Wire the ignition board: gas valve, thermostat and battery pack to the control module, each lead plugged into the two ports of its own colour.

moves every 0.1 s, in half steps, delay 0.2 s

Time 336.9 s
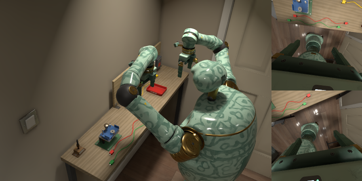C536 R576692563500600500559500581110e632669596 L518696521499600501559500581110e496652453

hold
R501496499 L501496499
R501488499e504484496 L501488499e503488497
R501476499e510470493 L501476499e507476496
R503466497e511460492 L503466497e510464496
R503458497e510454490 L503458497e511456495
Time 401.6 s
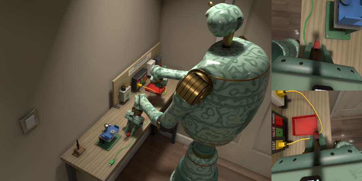C536 R550759621519587546593500463017e611709579 L496779524469587461423500564033e543715481

hold
hold
hold
L501496499
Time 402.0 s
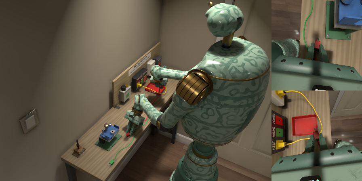C536 R550759621519587546593500463017e611709579 L496779525469587461423500564017e543715481

L501486499
L500476500
L500462500
L501456499
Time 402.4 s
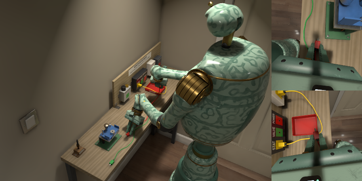C536 R550759621519587546593500463017e611709579 L496778524469587461423500564017e543715481

L501470499
hold
hold
hold
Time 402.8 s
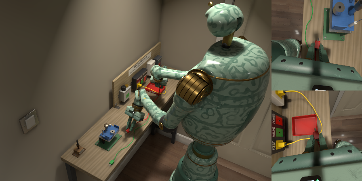C536 R550759621519587546593500463017e611709579 L496771525469587462423500564017e546716481

hold
hold
R512488489500492500500 L512476495500508500500e507508480
R523476477500484500500 L526452489501518501500e519516464
R538472467500474500500 L540442482500526500500e532518456
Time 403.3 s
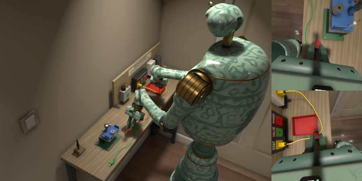C536 R550759621519587546593500463017e611709579 L496770525469587461423500564017e546716481

R544472459500468500500 L550440480499532501500e536516451
R549476458501466499500 L553448480499536501500
R546480461500464497500 L553458480497536500500
R538484467499464499500 L549466487499534499500
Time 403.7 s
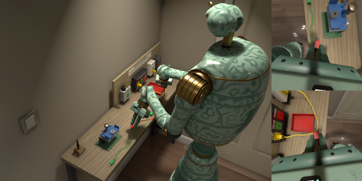C536 R557754615509587549598501480017e624713578 L504759522461587469436499577017e552719472

R528488474499464499500e561490525 L541472499500532500500
R509490492499464499500e543480539 L530478521499528501500
R488490511499464499500e522474547 L519484541497524500500
R472492526499464499500e507470549 L510488560499520499500
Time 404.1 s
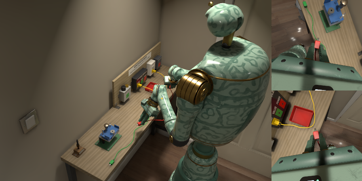C536 R565750608496586550600500507017e639713580 L514751520454587480458499591017e558721463

R464494535499464499500e497468548 L504490571501520499500e471490544
R460494536500464500500e494468546 L504490573501520499500e464488546
R457492536500464500500e492468542 L501492574501518499500
R458492538499464501500e491468537 L501492574501518501500
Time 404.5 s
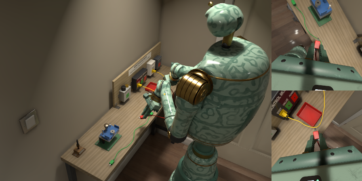C536 R560748612484587547594499534017e642707590 L517748532451586486474500597017e555720470

R458492538499464501500e489470533 L503492575503520500500
R458492538499464501500e486472531 L501490576501520499500
R458490535500464500500e483474528 L501490576501518499500
R458492535500464500500 L504492576501518499500
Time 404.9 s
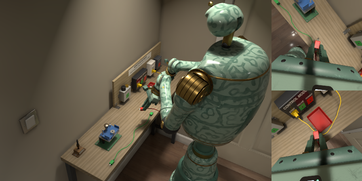C536 R551747620471587541581499558017e639701598 L517747548450586494488500599017e548716481

R460492536499466499500 L503492575501520499500e467464551
R460490536499464499500 L503490575503520500500e467460551
R459492533499464501500 L503490572503518500500e476458551
R466492529500470503500 L503492562501516499500e484464545
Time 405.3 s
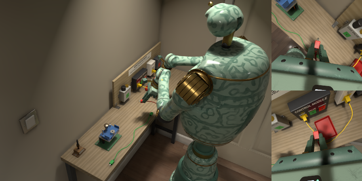C536 R541745628462587532563499578017e635695604 L517745565450586500502501600017e542709493

R476492521501478501500 L503494548501512499500
R488496511500488500500 L501496525
L500498508501504501500
L500500500500502500500
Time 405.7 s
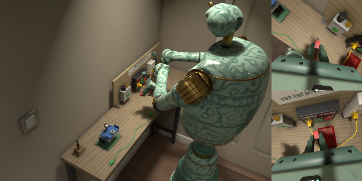C536 R534743635455586522544500590017e630691607 L518743578450587506513500599017e538701502

R501498499
L501498499
hold
hold
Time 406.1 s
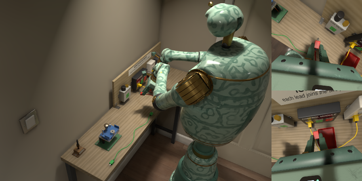C536 R533743635455586521542500591017e629691607 L518743579450587507514500599017e538700503

Le489494501
Le476488503
L500500500
Le487494502
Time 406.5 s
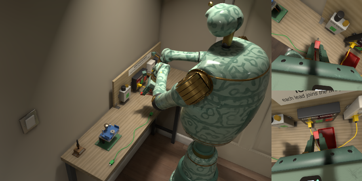C536 R533743635455586522543500590017e629691607 L518743579450586507514500599017e537700503

hold
hold
hold
hold
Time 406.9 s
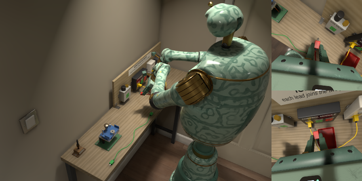C536 R533743635455586521543500590017e629691607 L518743579450587507514500599017e534698504

B502498498
B506494494
B510490490
B514486487
B518483485
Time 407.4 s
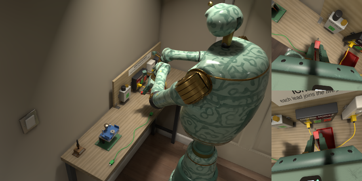C536 R535743638455586522544500590017e630691608 L518743582451587508515500599017e534698506

B520481482
B522478479
B524476477
B526474476
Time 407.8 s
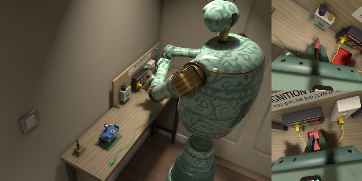C536 R541743652456587524548500588017e634691617 L522743598451587510520500598017e533698519

B527474475
B527474475
B526474476
B525475477
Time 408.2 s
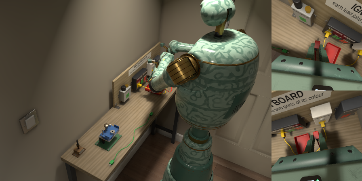C536 R552743673458586527555500584017e642691630 L529743620452587514527500596017e534698540

B524477478
B521479480
B519481482
B516485485
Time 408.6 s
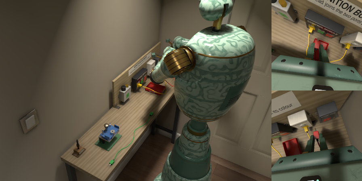C536 R563743691460586530560500580017e650691642 L537743640453587517534500594017e537698560

B512489489
B508492493
B504496497
hold
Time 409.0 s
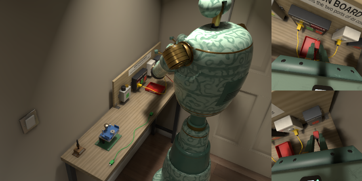C536 R571743702461587532563500577017e656691650 L542743651454587519538500593017e539698573

R499498497
hold
hold
R500502500 L500502500
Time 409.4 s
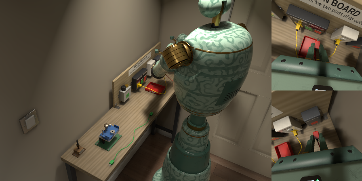C536 R571743702461586532564500577017e657691651 L542743652454587519538500592017e539698575

R496518503500496500500 L495518502500504500500
R492536503500492500500 L492536503500506500500
R487552504500490500500 L487552504500510500500
R485566508500488500500 L485564508501512498500
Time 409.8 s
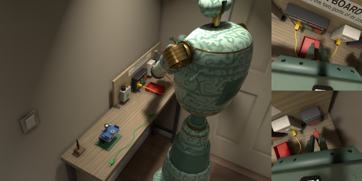C536 R570746703461587531562500578017e656691651 L542746652454586520540500592017e539698574

R482570509500488500500 L484570510501512498500
R482568509500488500500 L483568507500512500500
R487556507500490500500 L486558506500512500500
R491542504502492501500 L491544504501508498500
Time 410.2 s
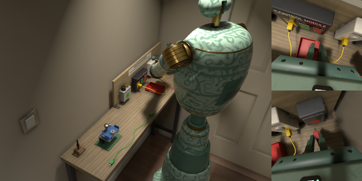C536 R567760704458587527555500584017e649694649 L538760654456587523547501588017e537698574

R495522502 L496522503501504498500
R497506501500498500500 L500506500
hold
R501498498
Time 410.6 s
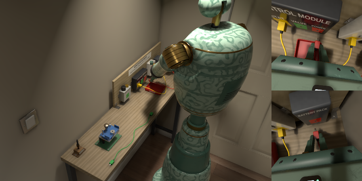C536 R565768705457586526551500586017e641696647 L536768655457587525551500586017e539697575

hold
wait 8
L501500498
L501500498502502501500
hold
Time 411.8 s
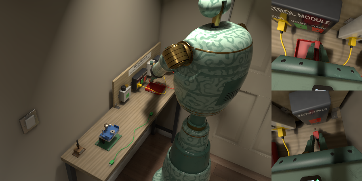C536 R565768705457587525551500586017e641696647 L536768655457587525551500586017e539697575

L501500498500500500500
hold
R500500500
L500498500
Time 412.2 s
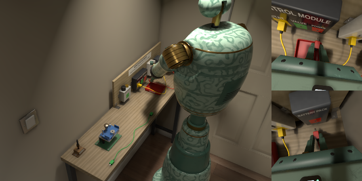C536 R565768705457587525551500586017e641696647 L536768655457586526552500586017e538698575

hold
hold
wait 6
L497500501
L495502502
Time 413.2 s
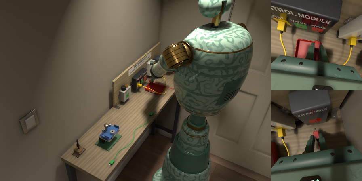C536 R565768705457587525551500586017e641696647 L536768655457587526552500586017e538698575

hold
hold
L500498500
hold
hold
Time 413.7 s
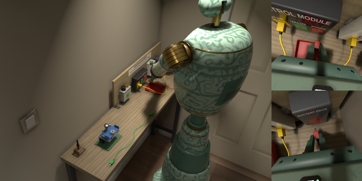C536 R565768705457587525551500586017e641696647 L535769655457587526552500586017e538697575

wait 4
R497492505 L495494497500498500500
R494486511 L488488498
R491484513 L488484498500498500500e482496500
R491484513 L488484498500496500500
R493486510 L488488501
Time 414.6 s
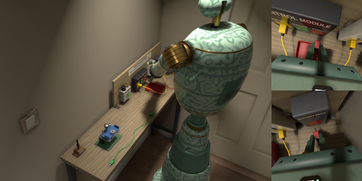C536 R564767707457587525550500586017e640695648 L534767655457587526551500586017e537698575

R494492508 L493492501
R492498507 L495496502
R491500504 L494500503
R494500503 L494502503
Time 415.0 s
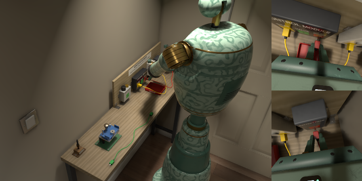C536 R562764709457587525550500586017e637693649 L532765655457587525549500587017e535697575

R495500504 L494502503
R492500507 L493500505
R489498508 L490500506
R490498506
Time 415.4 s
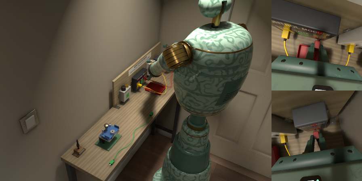C536 R561765710457587525550500586017e634692649 L530765656457587525549500587017e535696576

R493498505502502501500 L494498503
hold
hold
R487500511 L487498507
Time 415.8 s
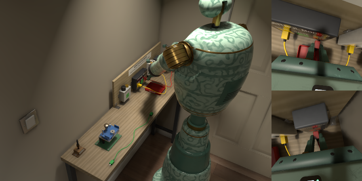C536 R560765710458587525550500586017e632691648 L530765656457587524549500587017e535695576

R481500515 L481500510
R477500518 L477500513
R474500520 L477500513
R476500519 L475500514
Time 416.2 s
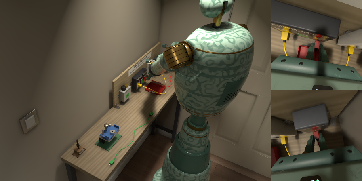C536 R560765710458587524550500587017e629690648 L529765656458587524550500587017e535695577

R476500519 L472502515
R476502519
R478502520 L475504514
R494508508500500500500 L494506508498500499500 B500500500
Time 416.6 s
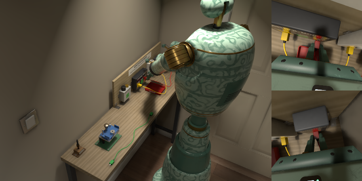C536 R559765711458588523550501587017e623688648 L529765657459588524550499587017e535694578

hold
hold
hold
hold
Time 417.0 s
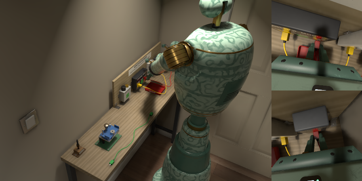C536 R559765711458588523549501587017e626689648 L529765657459588523549500587017e536694578

R489508508 L486508511502500501500
R488508510 L479510514
R488508510 L474510516502502501500
R487508511 L471510517503502504500
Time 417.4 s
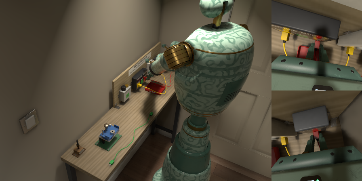C536 R559765711458588523549501587017e625689648 L529765657459588523549500587017e536694578

R487510511 L477510515
L473510518
R487510511
L474512516
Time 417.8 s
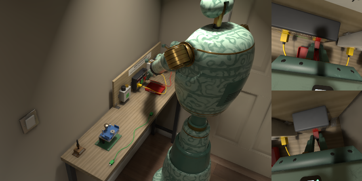C536 R559765711458588523549501587017e622687648 L528765657459588524550500587017e536693578

R490508511 L482510513502500501500
R494506508 L491506509
R498504504 L498502504
R504502502502502501500 L504500500
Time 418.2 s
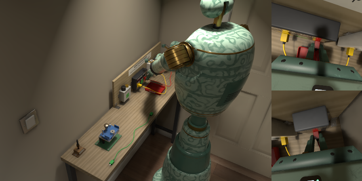C536 R559765711458588523549501587017e622687648 L528765657459588523549500587017e537693579

R503502499 L504500500
hold
L503498499
L503498499502500501500
